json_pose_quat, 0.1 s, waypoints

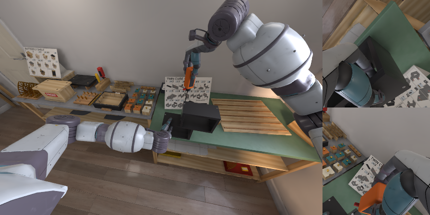R 654 -42 495, -1 2 -100, 94 34 0, 35, tips 14 28 152, 30 81 154, 6 86 154. L 603 31 138, 97 -24 0, 0 0 100, 10, tips 22 -37 155, 29 -67 154, 6 -67 153. Base. Camera 129 13 756, 70 12 -71, 17 -99 0
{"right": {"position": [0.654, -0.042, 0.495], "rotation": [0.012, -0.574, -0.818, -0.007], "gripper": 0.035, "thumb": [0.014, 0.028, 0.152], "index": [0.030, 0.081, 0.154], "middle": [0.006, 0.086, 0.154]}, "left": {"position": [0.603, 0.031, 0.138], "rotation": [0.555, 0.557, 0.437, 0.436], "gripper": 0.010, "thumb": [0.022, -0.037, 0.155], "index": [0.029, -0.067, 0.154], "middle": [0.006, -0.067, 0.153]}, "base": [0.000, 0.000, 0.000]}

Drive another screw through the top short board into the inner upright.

{"right": {"position": [0.654, -0.041, 0.514], "rotation": [0.011, -0.574, -0.819, -0.007], "gripper": 0.020, "thumb": [0.020, 0.070, 0.138], "index": [0.029, 0.056, 0.145], "middle": [0.006, 0.072, 0.149]}, "left": {"position": [0.601, 0.031, 0.137], "rotation": [0.556, 0.556, 0.436, 0.437], "gripper": 0.000, "thumb": [0.024, -0.055, 0.150], "index": [0.029, -0.055, 0.150], "middle": [0.007, -0.062, 0.150]}}
